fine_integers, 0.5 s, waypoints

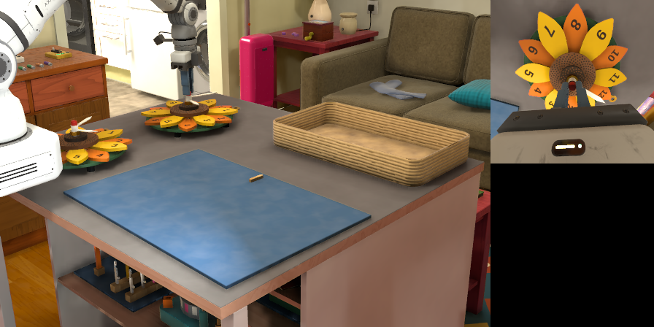R 713 93 108, 1 -1 -100, 92 40 1, 15. Base. Camera -577 -1378 625, 67 65 -36, 69 -73 -2
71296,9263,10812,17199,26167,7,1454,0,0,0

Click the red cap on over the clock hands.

71244,9220,10780,17205,26174,2,2957,-1,-1,0
